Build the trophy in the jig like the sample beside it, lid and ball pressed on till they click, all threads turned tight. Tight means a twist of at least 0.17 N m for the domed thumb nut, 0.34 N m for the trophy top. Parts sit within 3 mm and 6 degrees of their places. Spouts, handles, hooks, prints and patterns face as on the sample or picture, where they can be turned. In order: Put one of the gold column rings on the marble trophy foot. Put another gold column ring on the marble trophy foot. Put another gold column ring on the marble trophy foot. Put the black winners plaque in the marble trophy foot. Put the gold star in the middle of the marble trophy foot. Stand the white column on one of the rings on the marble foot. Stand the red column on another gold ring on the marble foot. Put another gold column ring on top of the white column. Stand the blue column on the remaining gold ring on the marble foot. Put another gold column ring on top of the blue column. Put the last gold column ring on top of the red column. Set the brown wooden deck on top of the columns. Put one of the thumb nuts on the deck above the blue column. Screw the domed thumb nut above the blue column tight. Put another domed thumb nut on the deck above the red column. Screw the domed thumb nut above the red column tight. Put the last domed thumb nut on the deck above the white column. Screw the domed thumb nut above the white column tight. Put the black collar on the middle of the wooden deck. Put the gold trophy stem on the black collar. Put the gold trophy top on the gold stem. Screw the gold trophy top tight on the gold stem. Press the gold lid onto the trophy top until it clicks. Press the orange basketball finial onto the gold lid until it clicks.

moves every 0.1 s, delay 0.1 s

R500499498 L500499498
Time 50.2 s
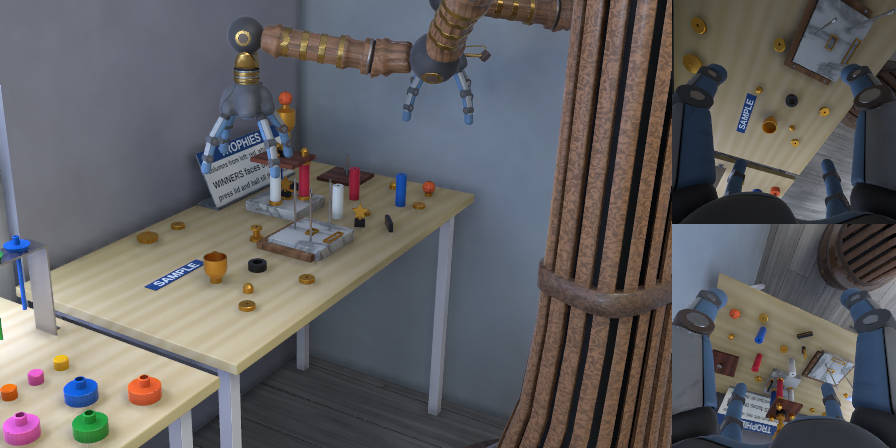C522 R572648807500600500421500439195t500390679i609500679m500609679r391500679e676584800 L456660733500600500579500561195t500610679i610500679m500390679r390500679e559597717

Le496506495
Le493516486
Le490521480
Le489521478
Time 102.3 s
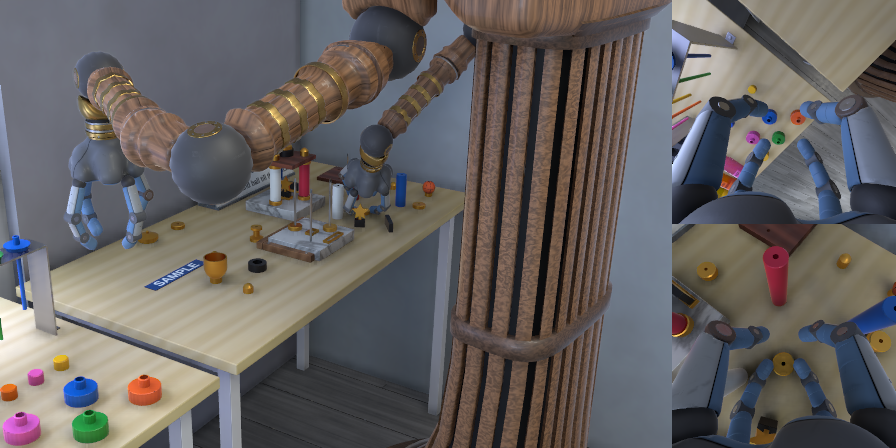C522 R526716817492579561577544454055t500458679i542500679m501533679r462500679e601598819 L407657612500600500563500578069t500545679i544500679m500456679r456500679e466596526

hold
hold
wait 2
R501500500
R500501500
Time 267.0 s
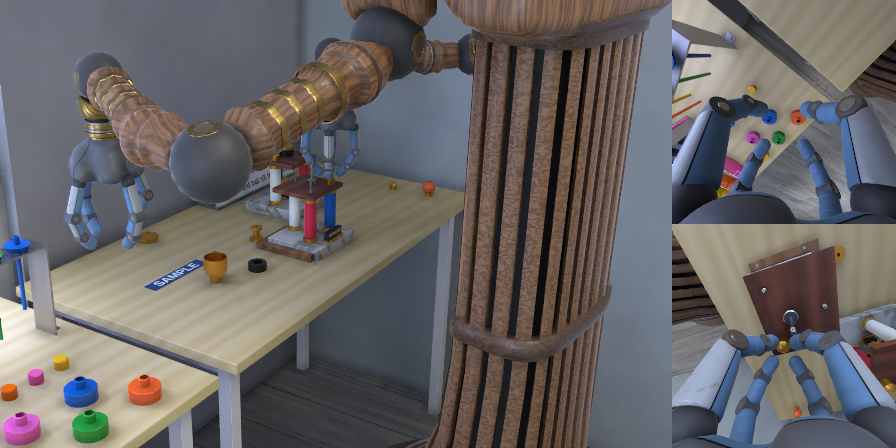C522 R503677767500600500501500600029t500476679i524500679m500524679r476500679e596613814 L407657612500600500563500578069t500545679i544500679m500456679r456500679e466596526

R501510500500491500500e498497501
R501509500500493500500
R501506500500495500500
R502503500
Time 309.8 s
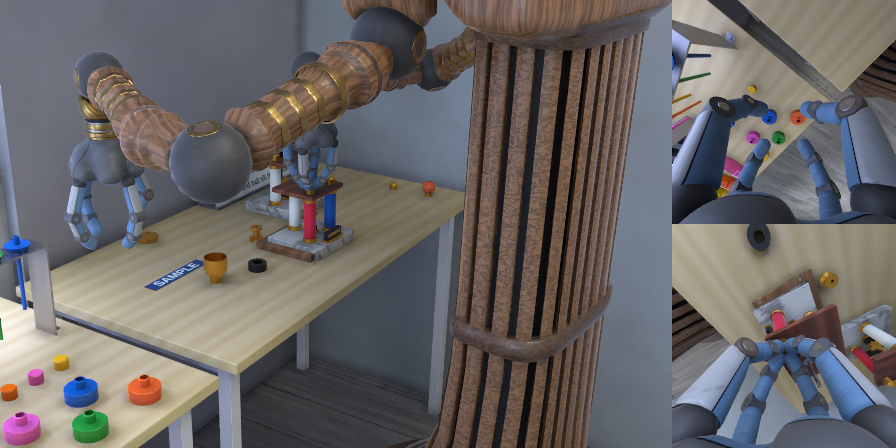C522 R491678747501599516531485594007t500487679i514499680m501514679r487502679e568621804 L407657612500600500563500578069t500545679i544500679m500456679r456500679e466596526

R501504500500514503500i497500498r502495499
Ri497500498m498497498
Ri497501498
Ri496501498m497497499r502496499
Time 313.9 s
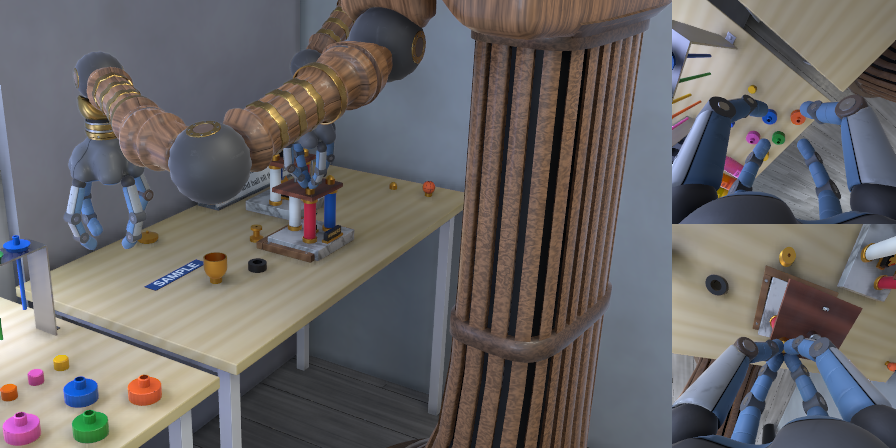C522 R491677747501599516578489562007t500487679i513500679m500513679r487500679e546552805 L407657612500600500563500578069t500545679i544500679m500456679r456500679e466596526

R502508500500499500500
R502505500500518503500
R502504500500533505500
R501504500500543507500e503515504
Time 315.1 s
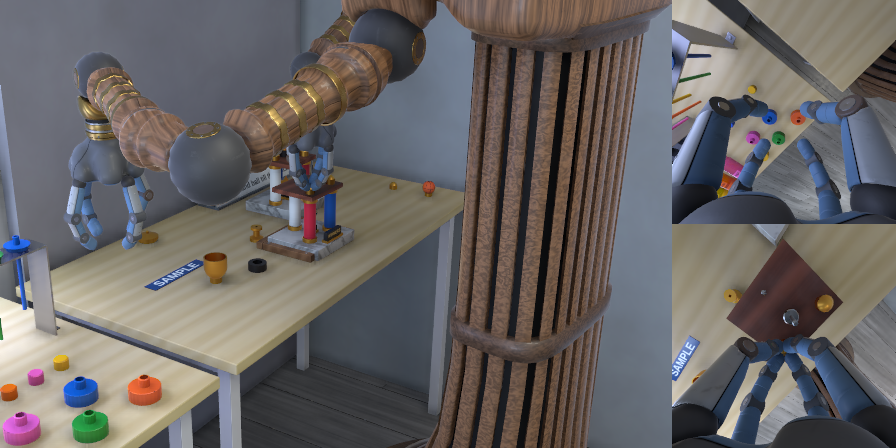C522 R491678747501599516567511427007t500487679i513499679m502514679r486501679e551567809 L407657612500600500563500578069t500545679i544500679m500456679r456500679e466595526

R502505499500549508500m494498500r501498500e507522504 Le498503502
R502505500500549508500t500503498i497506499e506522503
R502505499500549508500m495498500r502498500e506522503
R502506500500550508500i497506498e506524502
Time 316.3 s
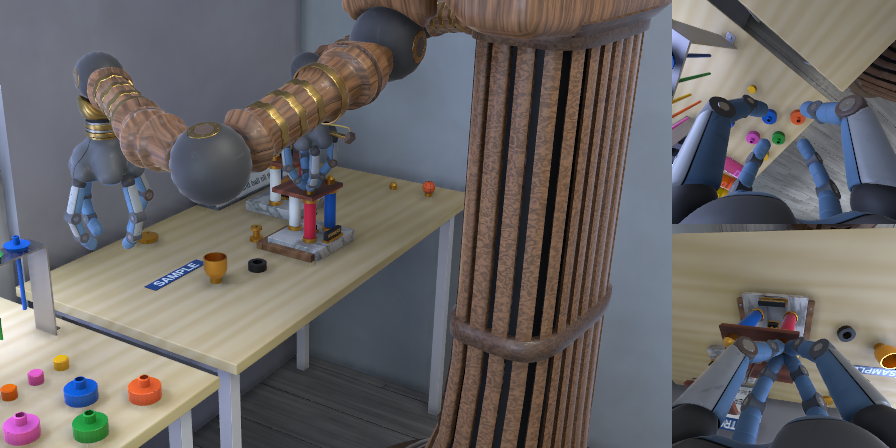C522 R491679747501599516401503484007t500487678i512501678m499513679r486503679e560592811 L407657612500600500563500578069t500545679i544500679m500456679r456500679e466596526

R502508501500551508500r506493498e508531495
R502508501500551508500m498497499r506491498
R502508500500552508500i499502500m498497499r506491498
R502508500500553509500m498496499r505490498e509536490
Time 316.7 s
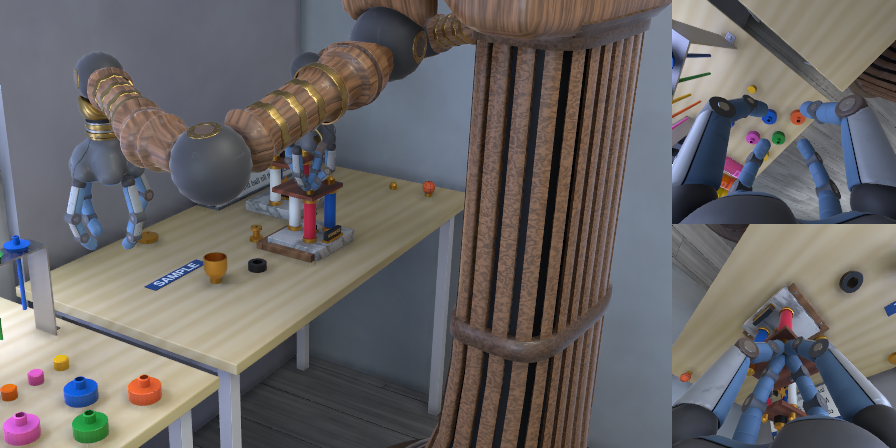C522 R491678747501599516423490563007t500488679i513501679m499515680r487505679e564607809 L407657612500600500563500578069t500545679i544500679m500456679r456500679e466596526

R502509500500553509500m499497499r505489498e509535489
R502509500500553509500m499497498r505488497e509537486
R501508500500551508500m498497498e507527490
R501508500500545508500t500502499r504483498e500499500
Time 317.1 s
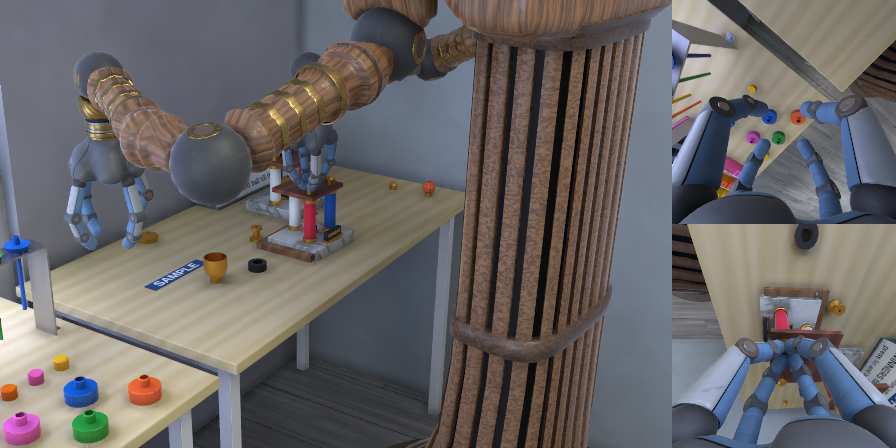C522 R491678747501599516481484597007t500488679i514499679m502515680r488507678e567617806 L407657612500600500563500578069t500545679i544500679m500456679r456500679e466596526

R501507500500535506500m496496498r504485498e497487505
R501503500500519503500t500501499i496504498m495496498r503484499
R501500500i496505498m494495499r503483499
R501496500i495505498m494495499r503482499
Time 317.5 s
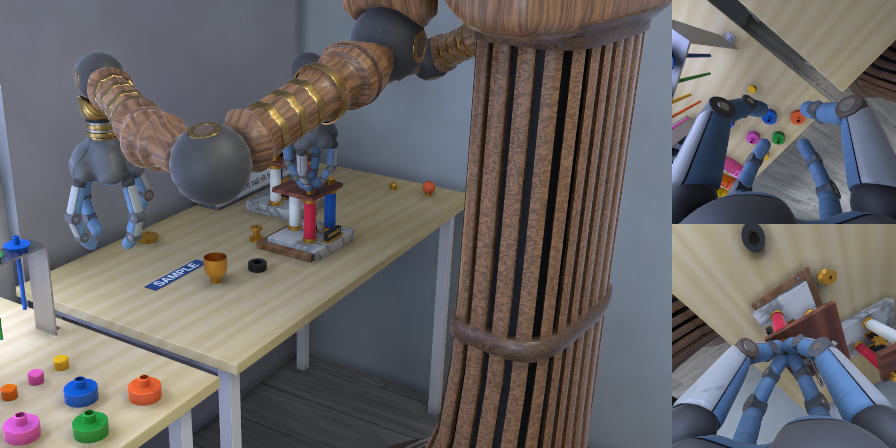C522 R491678747501599516530484594007t500488679i514499680m502514679r488505678e566615806 L407657612500600500563500578069t500545679i544500679m500456679r456500679e466596526

R502494500499498500500m498498499r503483498
R502496500499489499500t500501499i498501499r500498500
R502498501500479498500t500502499i501498500m503500500r500503500e497484505
R501499500500471496500r500504500
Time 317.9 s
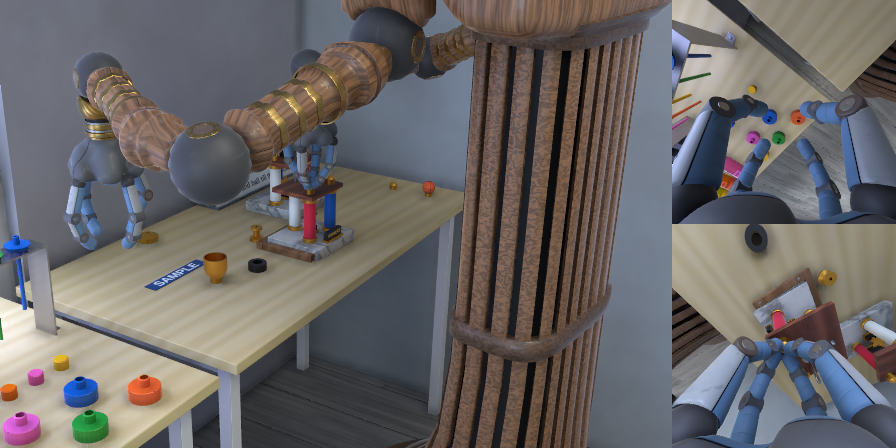C522 R491677747501599516523485596008t500485680i511502678m497513679r488495679e566614807 L407657612500600500563500578069t500545679i544500679m500456679r456500679e466596526

R501499500500469495500i501498500m502500500r500503500
R501500500499473495500r500502500e495484504
R502500501499480497500
R502499500500490499500
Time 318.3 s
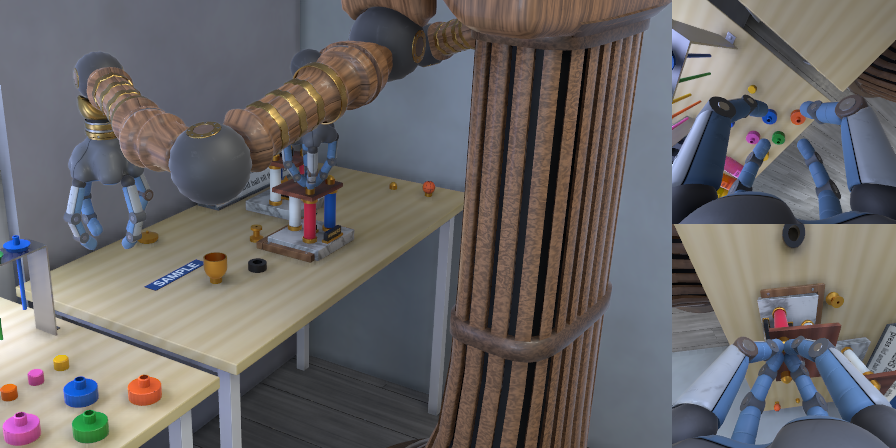C522 R491677747501599516476485596007t500486679i513500679m500513679r487500679e564605810 L407657612500600500563500578069t500545679i544500679m500456679r456500679e466596526

R502499500500497500500
hold
hold
R501499501498499500500t500496500i505500500m500504500r495500500
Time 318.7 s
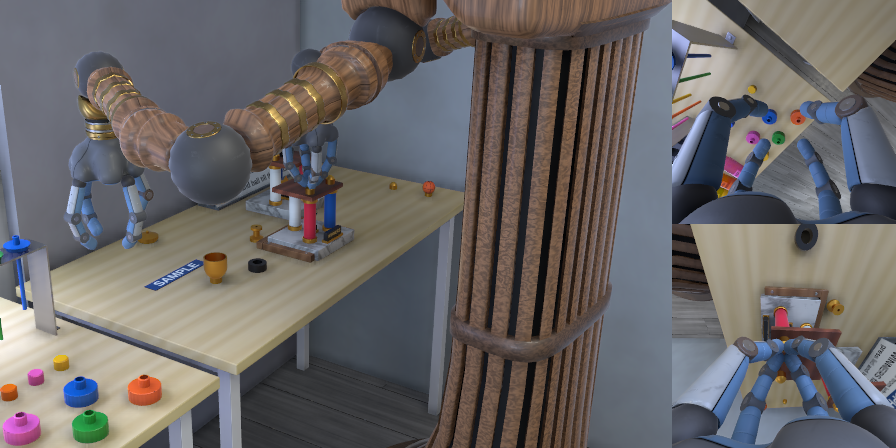C522 R491677747501599516471485594007t500486679i513500679m500513679r487500679e564604810 L407657612500600500563500578069t500545679i544500679m500456679r456500679e466596526

R501499501496497500500t500491500i510500500m500509500r490500500
R501499502494493500500t500490500i511500501m500510500r489500500
R502498504492490500500i508500501
R502498504491490500500
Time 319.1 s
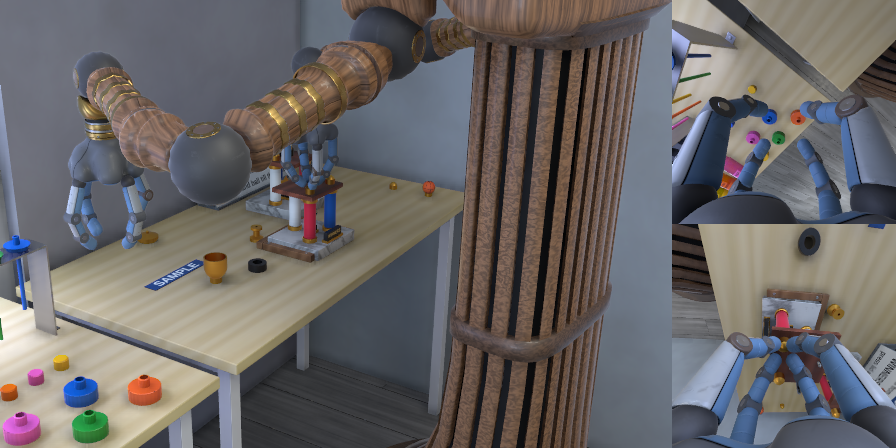C522 R491676747500600509464492593025t500477679i522500679m500521679r478500679e569605812 L407657612500600500563500578069t500545679i544500679m500456679r456500679e466596526

R502498503492491500500i501500500
R501499501496490500500
R501500500499487500500e498493502
R501500500500482500500
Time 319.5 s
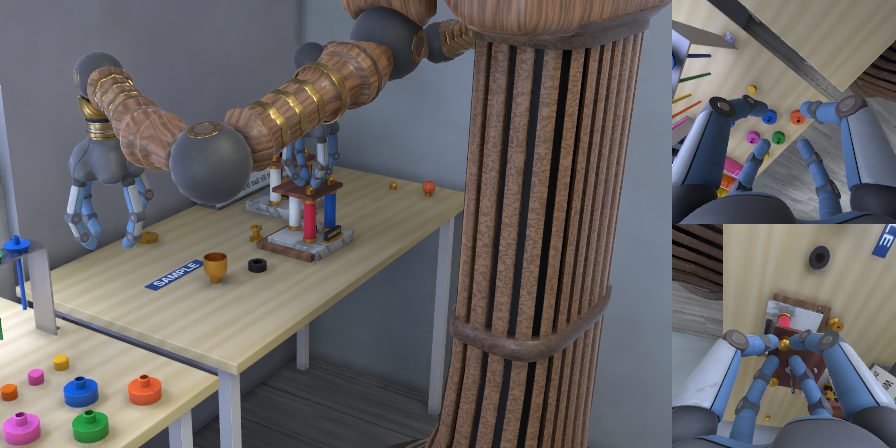C522 R491676748500600500449500586028t500476679i524500679m500524679r476500679e572604813 L407657612500600500563500578069t500545679i544500679m500456679r456500679e466596526

R501500500500479500500
R502500500500478500500
R502501501500479500500e497489502
R502502500500482500500
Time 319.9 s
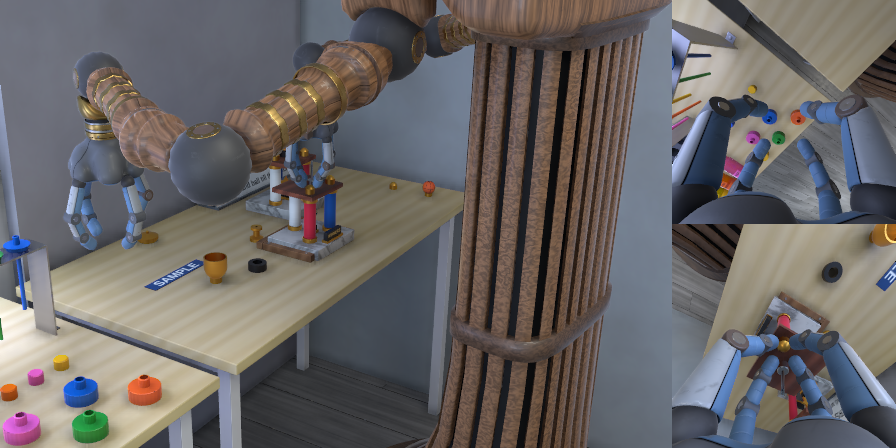C522 R491676748500600500425500566028t500476679i524500679m500524679r476500679e572600814 L407657612500600500563500578069t500545679i544500679m500456679r456500679e466596526

R501504500500486500500
R501508500500489500500
R501510501500490500500
R501509500500492500500
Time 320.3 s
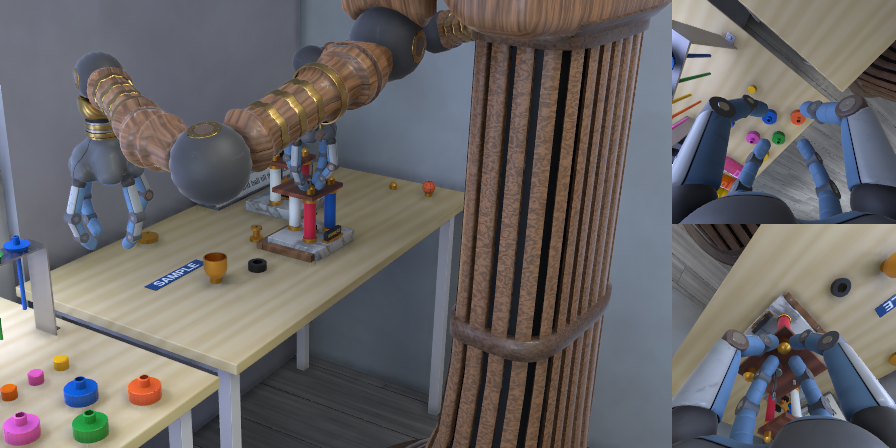C522 R491679748500600500413500549028t500476679i524500679m500524679r476500679e571600814 L407657612500600500563500578069t500545679i544500679m500456679r456500679e466596526

R502507500500495500500
R502504500
R502501501500499500500
hold
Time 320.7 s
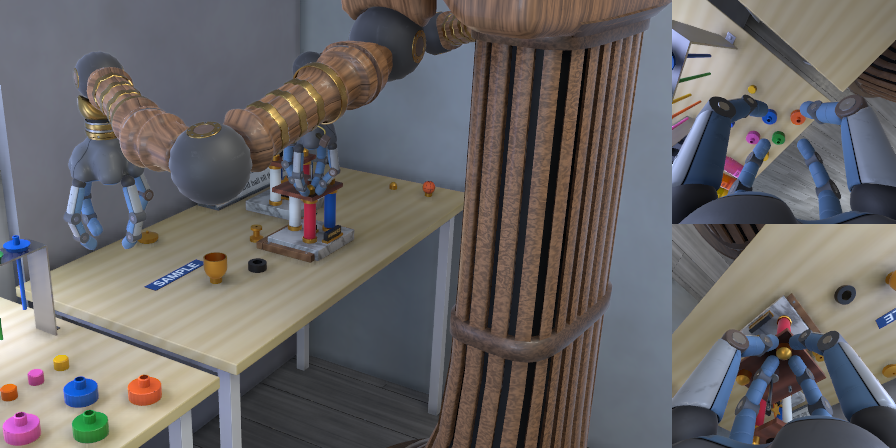C522 R491681748500600500410500543028t500476679i524500679m500524679r476500679e571600814 L407657612500600500563500578069t500545679i544500679m500456679r456500679e466596526

hold
R502499500t500503500i497500500m500497500r503500500
R502498500t500506500i495500500m500495500r505500500
Ri495500500m500495500r505500500
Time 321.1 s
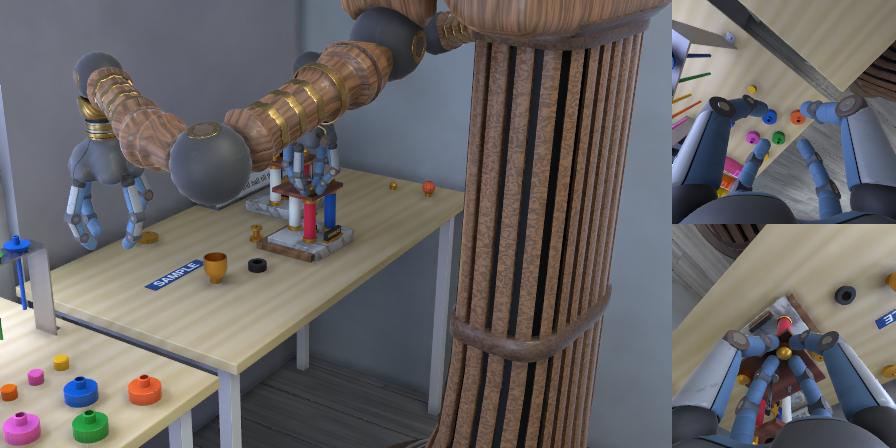C522 R491681748500600500409500542024t500479679i522500679m500522679r478500679e571600814 L407657612500600500563500578069t500545679i544500679m500456679r456500679e466596526

Ri497500500m500497500
R501499500t500505496i491500495m500491495r508500495
Rt500511493i483500490m500483490r516500490
Rt500513492i480500488m500479487r520501488
R501498500500501501500t500514492i479500487m501479487r520501488
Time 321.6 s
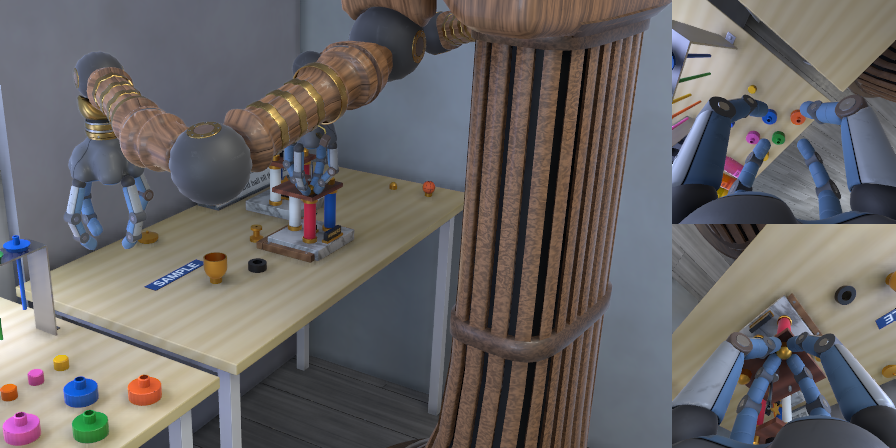C522 R491681748500600500410500543019t500481678i519500679m499520679r481499678e571600814 L407657612500600500563500578069t500545679i544500679m500456679r456500679e466596526

R501498500500508501500m501479487r520501488
R502498500500515500500t500515491i478500486m501478486r522501487
R501498500500518500500t500516491i477501485m501476485r523501486e500505499
R501498500500518500500i476501485m499476485
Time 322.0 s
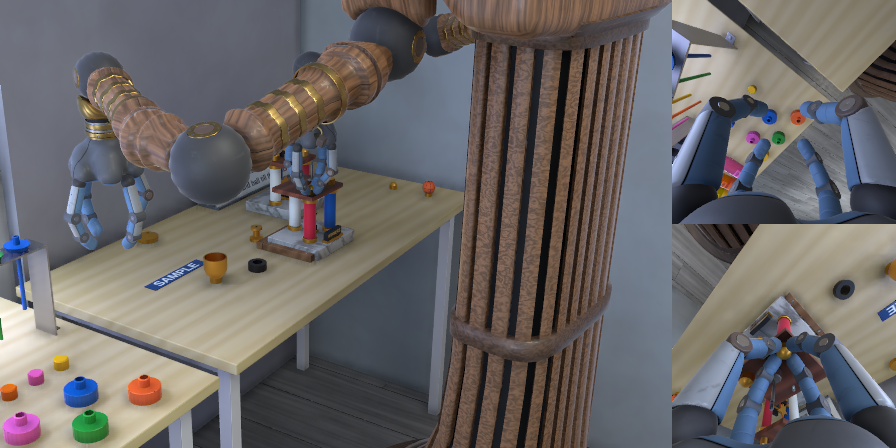C522 R491681748500600500417500556017t500482678i519499678m501519678r482501678e572602813 L407657612500600500563500578069t500545679i544500679m500456679r456500679e466596526

R501498500500518500500i476503485r522498486
R501498500500519500500
R501498500500519501500i476505485m495476485r522495487
R501498500500517501500i476507485m493477485r521494487e501506498
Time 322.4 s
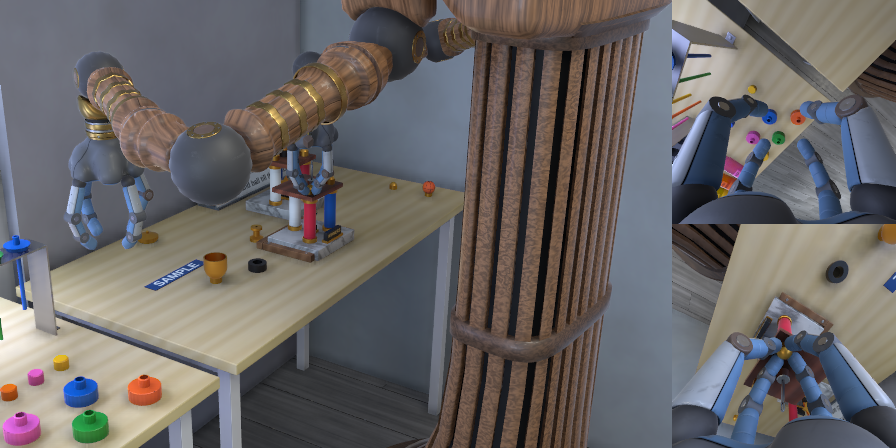C522 R491681748500600500436500577017t500482678i518496678m504518678r482504677e573606812 L407657612500600500563500578069t500545679i544500679m500456679r456500679e466596526

R501498500500513500500
R501498500500509500500i476509485m491477485r521492487
R501498500500507500500
R501499500500499500500i476510485m490477486r521490487
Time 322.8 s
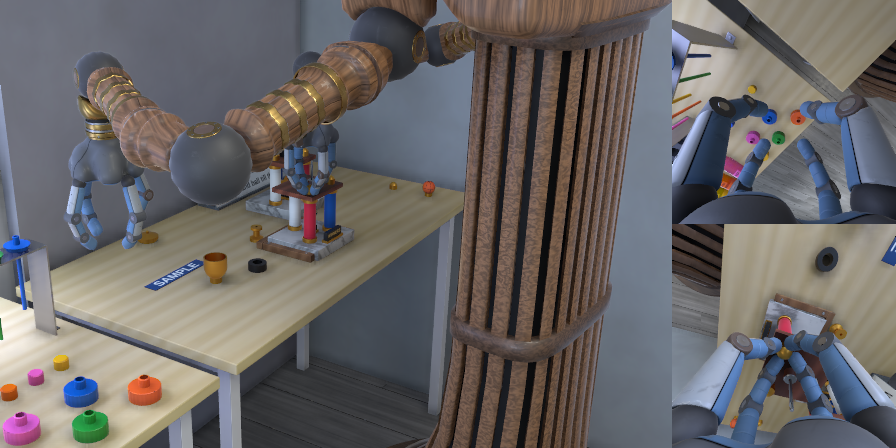C522 R491681748500600500450500586017t500482678i519496678m504518678r483503677e573608812 L407657612500600500563500578069t500545679i544500679m500456679r456500679e466596526

hold
Ri476511485m489477486r521489487
hold
hold
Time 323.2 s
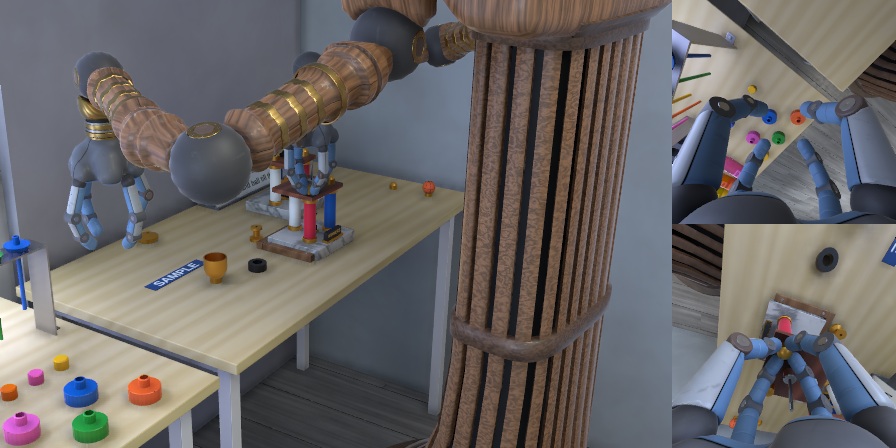C522 R491681748501600500447500585017t500482678i519497678m503518678r482502677e573608812 L407657612500600500563500578069t500545679i544500679m500456679r456500679e466596526

Rt501511494i482507490m495483490r516495491
Rt500503499i495502498m498495498r505498498
Rt500499500i501500500m500501500r499500500
Rt500499500i501500500
Rt500498499i501501499m499501499r498499499
R502500500i502501499m499502499
Rr499499500
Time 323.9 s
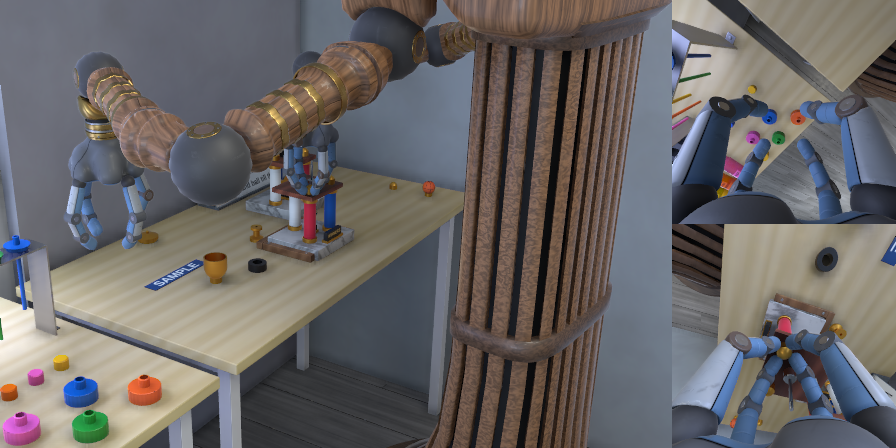C522 R491681748500600500448500585022t500479678i521496678m504521678r480503678e573608812 L407657612500600500563500578069t500545679i544500679m500456679r456500679e466596526

Rt500499500
Rr499500500
Rt500499501i501502501m498501501r498499501
Rt500498501
Ri501502501m498501501r498498501
hold
R501498500t500498500i502501500m499502500r497499500
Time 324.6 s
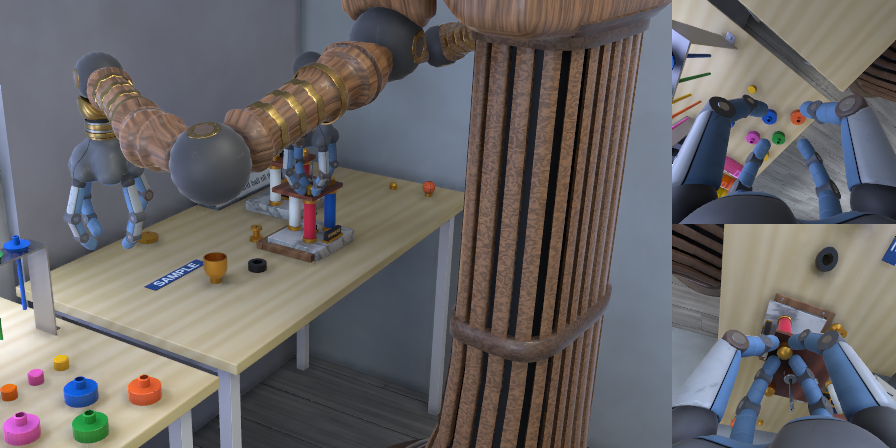C522 R491681748500600500448500585027t500476679i523499679m501523679r477500679e573608812 L407657612500600500563500578069t500545679i544500679m500456679r456500679e466596526

R501492500i503501500
R501484500i502501500
R502472500i501500500e496485504
R502464501500499500500e495479505
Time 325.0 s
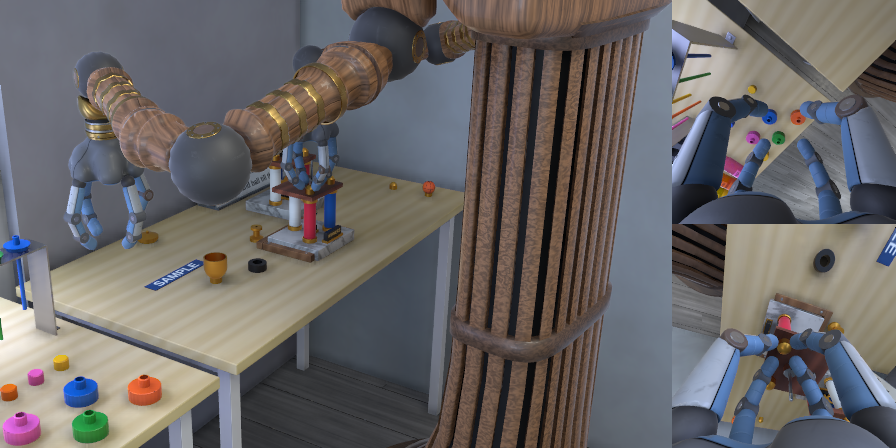C522 R491675748500600500448500585031t500475679i526500679m500525678r475500678e573604813 L407657612500600500563500578069t500545679i544500679m500456679r456500679e466596526

R503464504500497500500
R506471510500495500500
R512481520500491500500
R517488530500486500500
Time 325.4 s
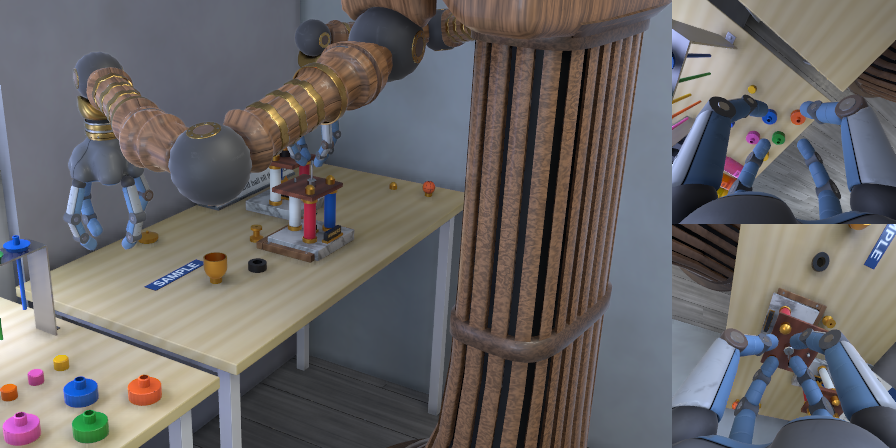C522 R493662752500600500441500581031t500475679i526500679m500525678r474500678e576597816 L407657612500600500563500578069t500545679i544500679m500456679r456500679e466596526

R521494539500481500500e536487510
R523498545500478500500e541487509
R525500547500477499500e544487508
R526500548500476499500e543488505
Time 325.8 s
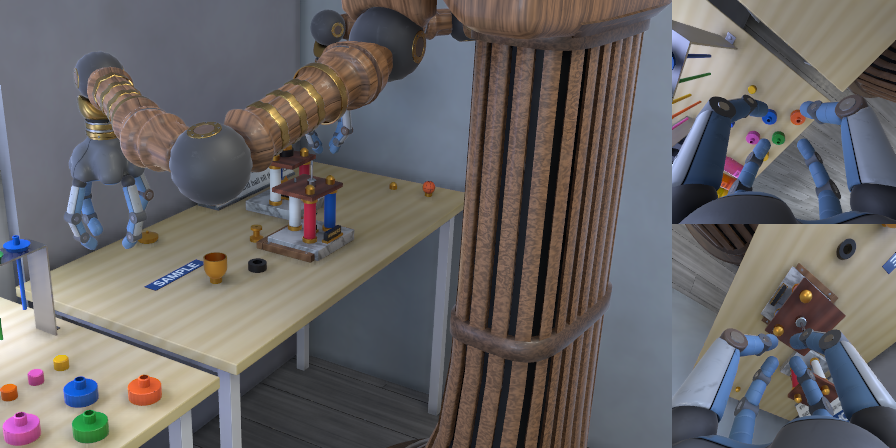C522 R503661771500600500419500558031t500475679i526500679m500525678r474500678e595591820 L407657612500600500563500578069t500545679i544500679m500456679r456500679e466596526

R525499548500476500500e542488503
R525500548501476500500e539489501
R525500548501476500500e536491499
R525499548500476500500e535490498
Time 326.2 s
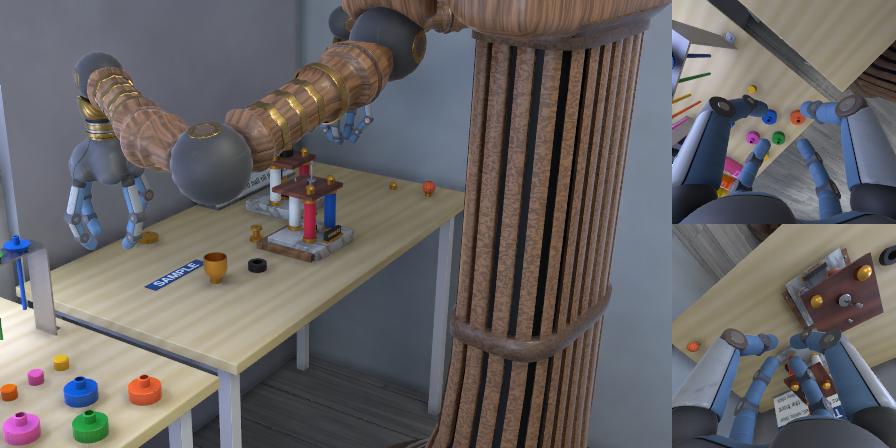C522 R513661792500600500403500525031t500475679i526500679m500525678r474500678e614587821 L407657612500600500563500578069t500545679i544500679m500456679r456500679e466596526

R525500548500476500500e532490497
R525500547501476500500e529491496
R526499548501476500500e525490496
R525499548501476500500e523491496
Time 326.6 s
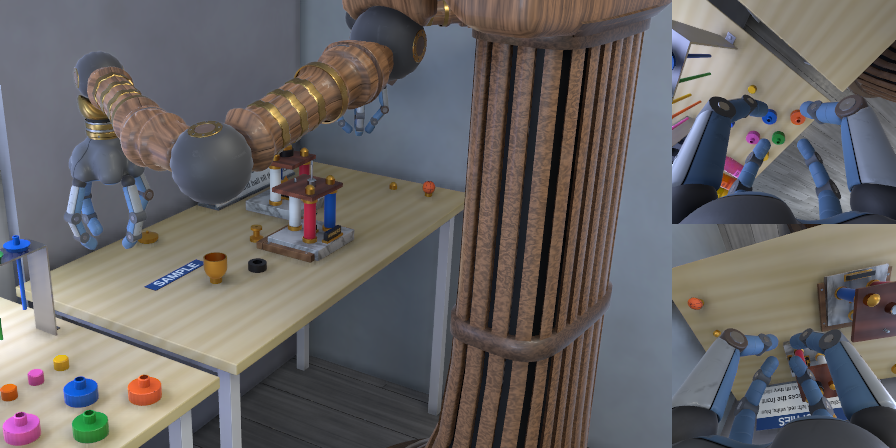C522 R522661811500600500400500493031t500475679i526500679m500525678r474500678e625584820 L407657612500600500563500578069t500545679i544500679m500456679r456500679e466596526

R525499547501476500500e521495495
R525499547501476500500e519495495
R525500547500476500500e515494496
R525500548500476500500e511494497
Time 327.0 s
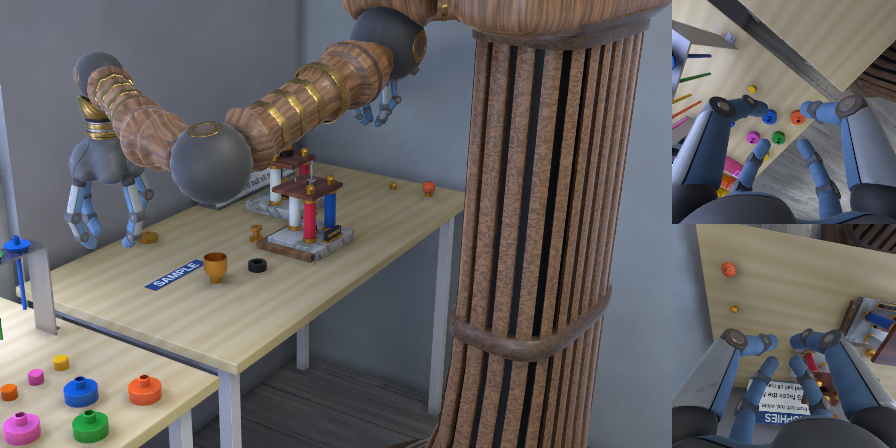C522 R534661835500600499411500454031t500475679i526500679m500525678r474500678e637580817 L407657612500600500563500578069t500545679i544500679m500456679r456500679e466596526

R524499548501476500500e510496497
R524499547501477500500e506498498
R524500545501478500500e503499499
R522504541501479500500e500501500
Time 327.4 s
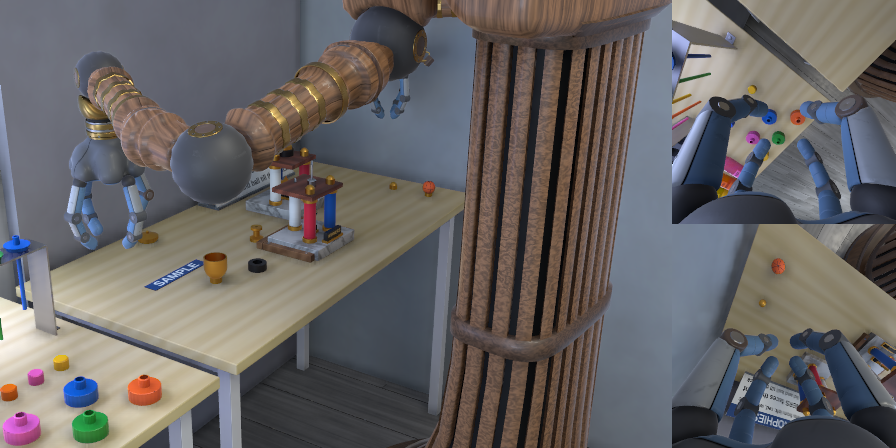C522 R544661856500600499433499426031t500475679i526500679m500525678r474500678e640579816 L407657612500600500563500578069t500545679i544500679m500456679r456500679e466596526

R517515532501483500500e499505500
R512525523501488500500
R507532513502493500500
R503536505501496500500
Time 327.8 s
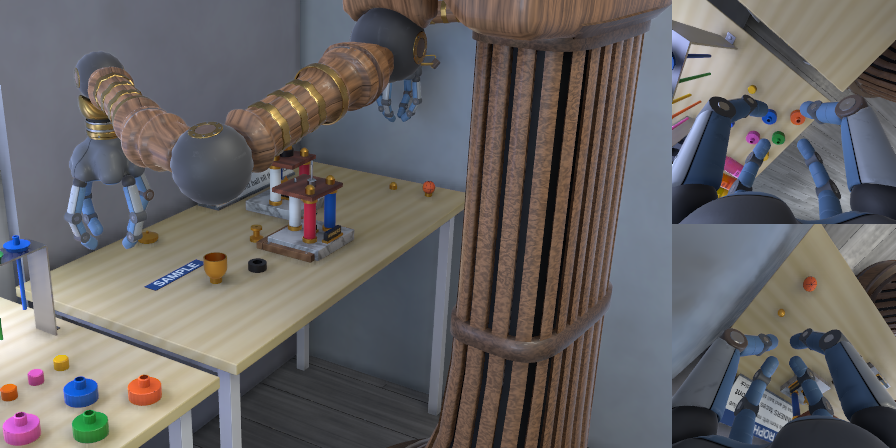C522 R550671867500600499448499414031t500475679i526500679m500525678r474500678e640584816 L407657612500600500563500578069t500545679i544500679m500456679r456500679e466596526

R501537501e494519499
R501536499501500500500
R501535499
R500535498
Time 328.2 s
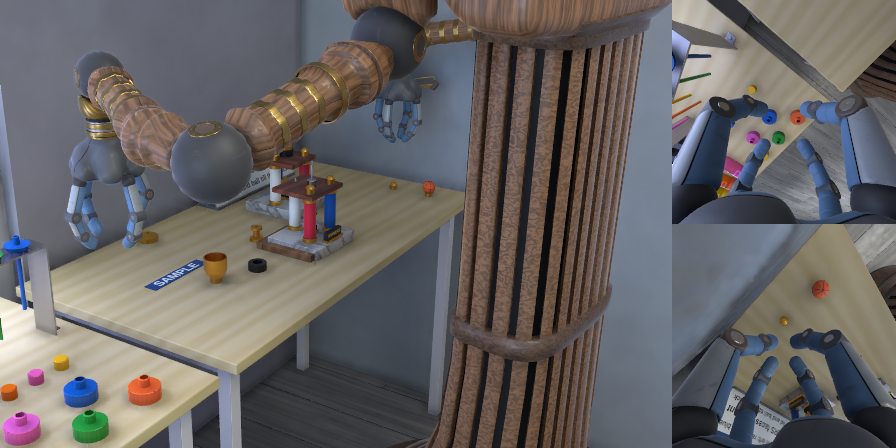C522 R550687867500600499450499414031t500475679i526500679m500525678r474500678e638592815 L407657612500600500563500578069t500545679i544500679m500456679r456500679e466596526

R500534499e493518498
R500534499e491516499
R500535499
R500532499
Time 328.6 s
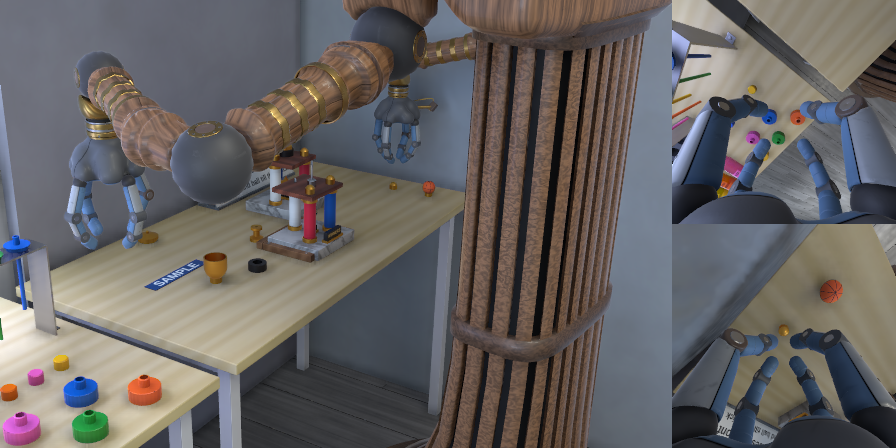C522 R550703867500600499449499414031t500475679i526500679m500525678r474500678e634600814 L407657612500600500563500578069t500545679i544500679m500456679r456500679e466596526

R501525499
R501516499
R501507500
hold
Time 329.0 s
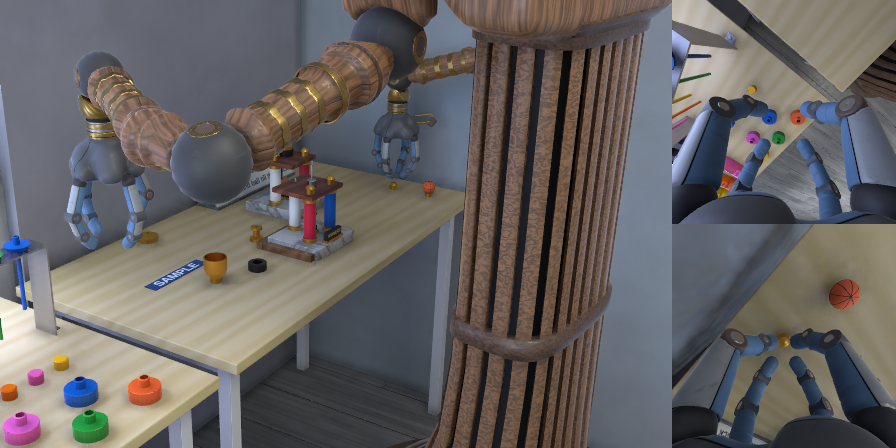C522 R550711867500600500449500414031t500475679i526500679m500525678r474500678e633605813 L407657612500600500563500578069t500545679i544500679m500456679r456500679e466596526

hold
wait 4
R500504499
R500509499
R499515499
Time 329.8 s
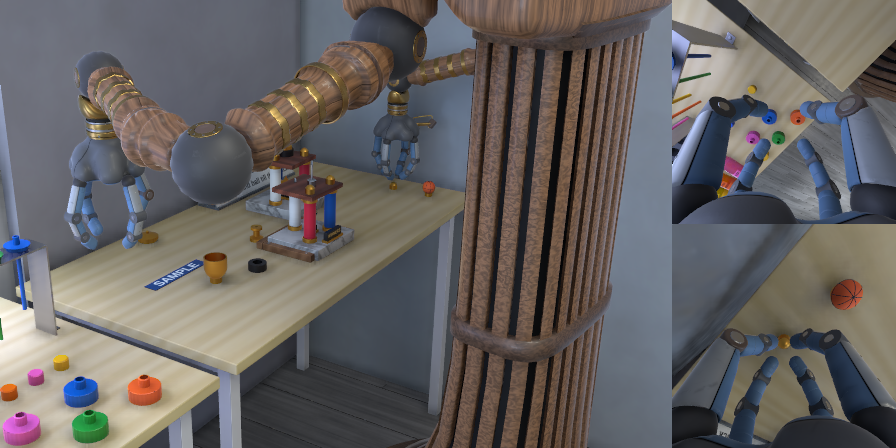C522 R550713867500600500450500414031t500475679i526500679m500525678r474500678e632607813 L407657612500600500563500578069t500545679i544500679m500456679r456500679e466596526

R499517499e491507500
R500514499
R501509500
R501504499
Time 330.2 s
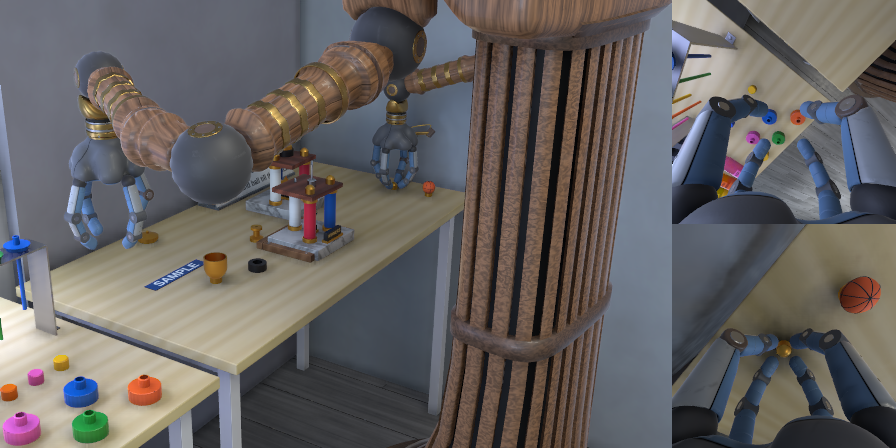C522 R550719867500600500449500414031t500475679i526500679m500525678r474500678e630609813 L407657612500600500563500578069t500545679i544500679m500456679r456500679e466596526

hold
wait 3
Rt500502500i498500500m500498500r502500500
Rt500505500i496500500m500496500r504500500
Ri495500500r504500500
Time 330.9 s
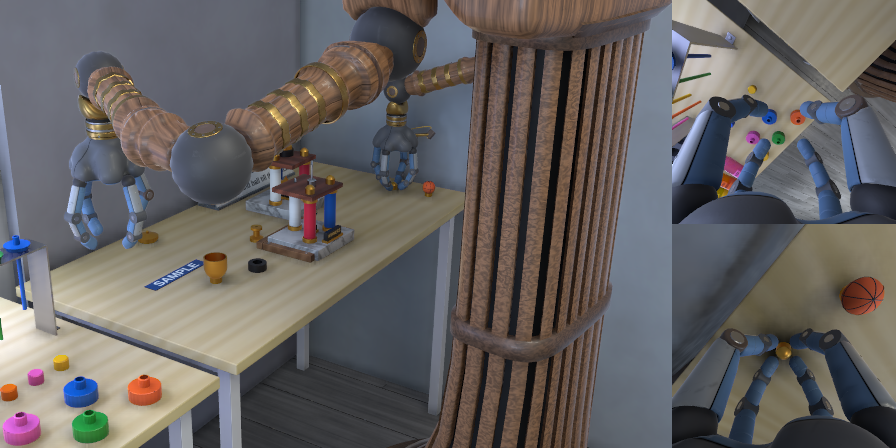C522 R549719867500600500449500414029t500476679i525500679m500524679r475500679e630610813 L407657612500600500563500578069t500545679i544500679m500456679r456500679e466596526

Rt500505500i495500500m500496500r504500500
Rt500504500i495500500m500495500r505500500
Rt500501499i498500499m500498499r502500499
Rt500505496i492500495m500491495r508500495
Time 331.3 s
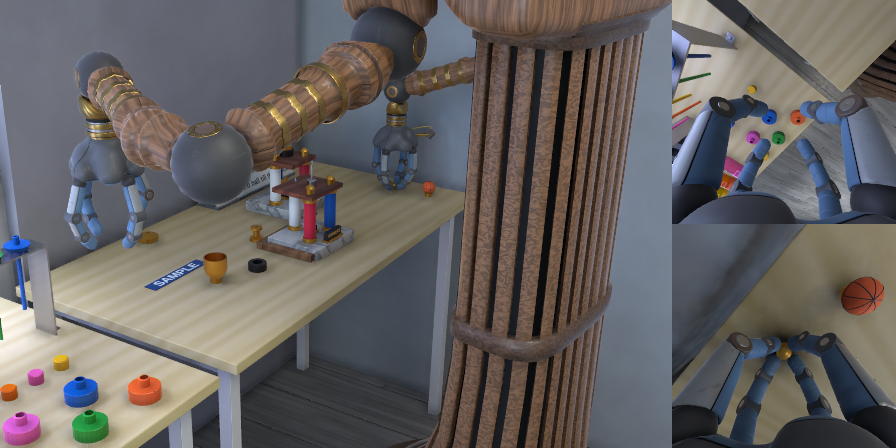C522 R549719867500600500449500414021t500480679i520500679m500521679r479500679e630610813 L407657612500600500563500578069t500545679i544500679m500456679r456500679e466596526

Rt500510494i485500491m500485491r514500492
R500498500t500511494i484500491m500484491r515500491
R500492500
R501484499i485501492
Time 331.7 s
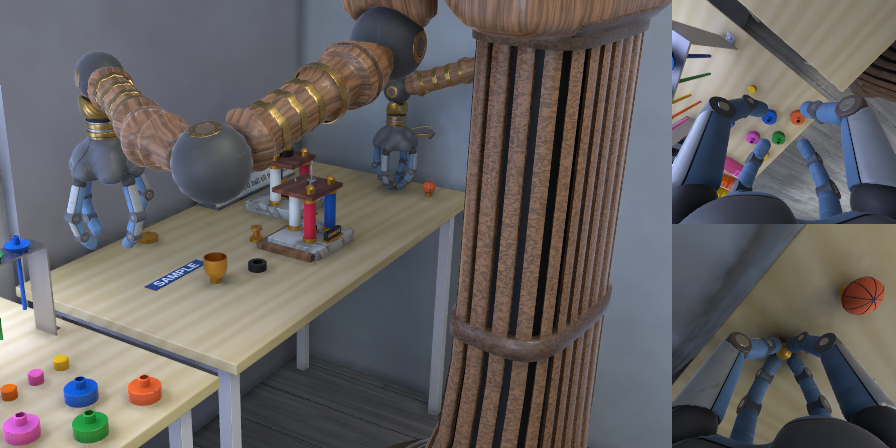C522 R549719867500600500449500414018t500481678i519499678m501519678r481500677e630609813 L407657612500600500563500578069t500545679i544500679m500456679r456500679e466596526

R501472499r514499493
R501460500m499485492
R501451500e508473506
R501447499e508469506
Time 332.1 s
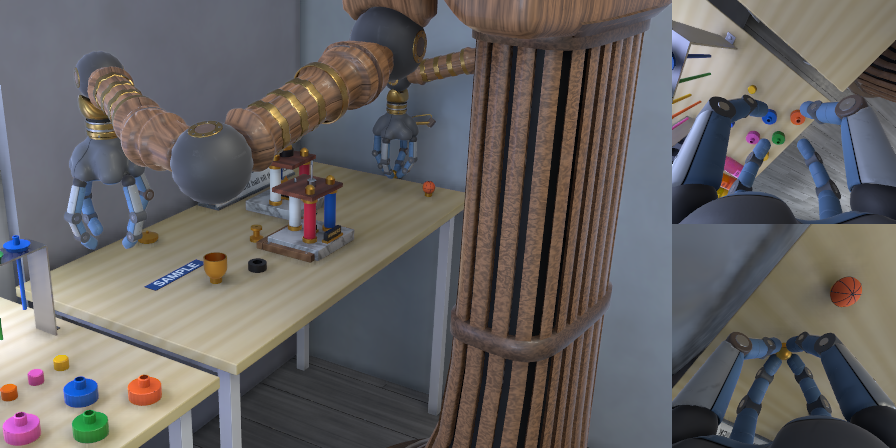C522 R549705867500600500449500414018t500481678i519500678m501519678r481500678e635601814 L407657612500600500563500578069t500545679i544500679m500456679r456500679e466596526

R501446499e507470505
R501446499e506472504
R498448497499497500500e503473504
R495453493499495500500e502475503
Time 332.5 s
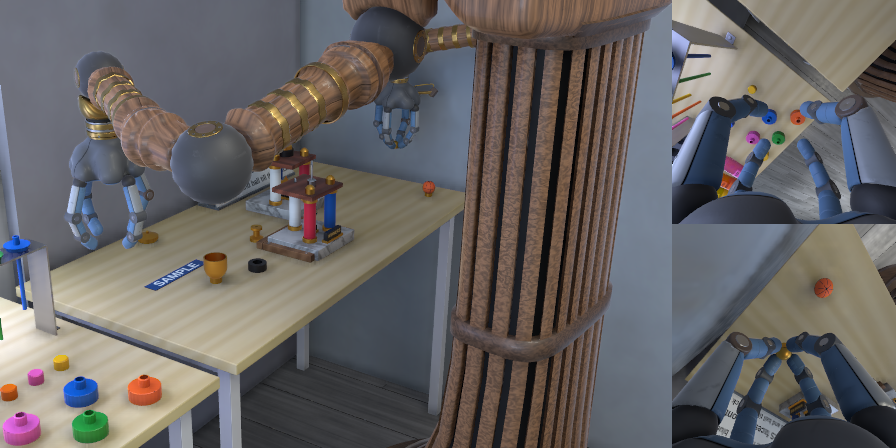C522 R549682867500600501450500413018t500481678i519500678m501519678r481500678e639588816 L407657612500600500563500578069t500545679i544500679m500456679r456500679e466596526

R491464486500491500500
R487475479500486500500
R481488470499480499500
R476496465499475500500e488498504
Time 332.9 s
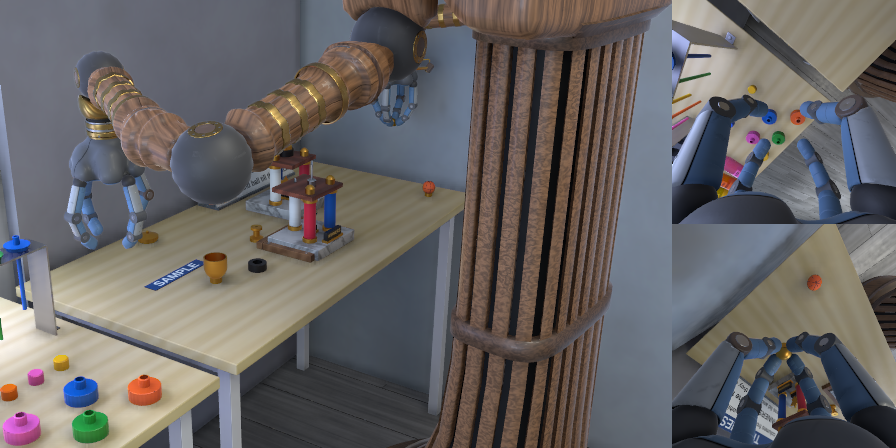C522 R546669861499600501462501407018t500481678i519500678m501519678r481500678e639582816 L407657612500600500563500578069t500545679i544500679m500456679r456500679e466596526

R472500460500472500500e485497505
R471499457500471500500e483499505
R471499455499470500500e479499506
R470499456499470500500e477500506
